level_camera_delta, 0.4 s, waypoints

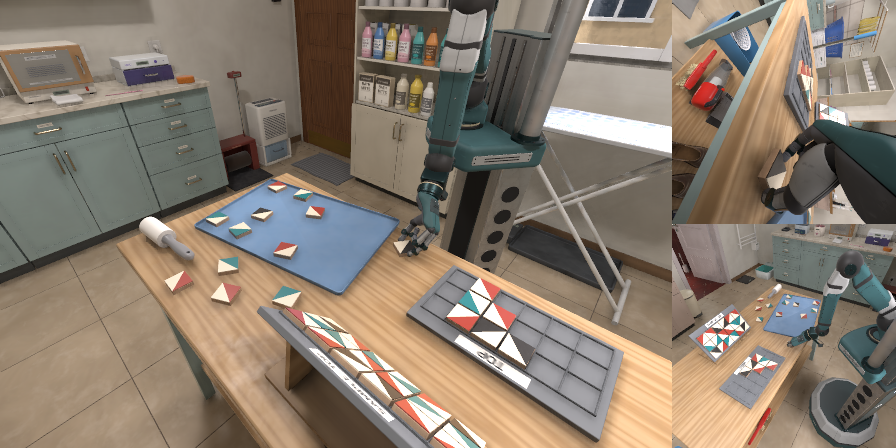R 183 538 660, -60 79 -13, 22 0 -98, 28, tips 15 17 124, 15 75 125, 6 44 71. Base. Camera 554, 0 58 82, 100 1 0

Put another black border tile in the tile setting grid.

R499499499503522474485t501505500i500496500m500500496 B500500500
